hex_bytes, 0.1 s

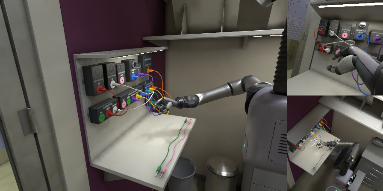R 59 336 815, -71 51 -48, -69 -63 35, 12, tips 12 22 105, 13 57 105, 5 36 62, -8 34 55. Base. Camera 534, -1 30 96, 100 4 0

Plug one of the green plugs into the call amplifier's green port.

80374092A8BB80C8C2D8D800800800800800800800800800800800800800800800
